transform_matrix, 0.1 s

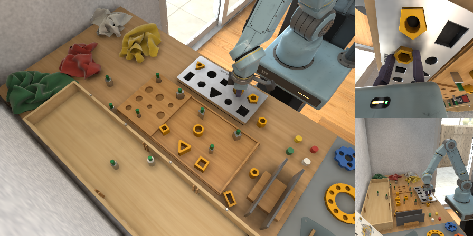R 418 -38 37, -5 4 -100, 85 52 -2, 42. Base. Camera 918 157 737, -35 -36 -87, -68 73 -3
matrix: -0.519 0.854 -0.049 0.418 0.853 0.520 0.041 -0.038 0.061 -0.021 -0.998 0.037; gripper: 0.042
base: 0.000 0.000 0.000

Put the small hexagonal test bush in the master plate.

matrix: -0.519 0.854 -0.049 0.419 0.853 0.521 0.041 -0.037 0.061 -0.020 -0.998 0.040; gripper: 0.049
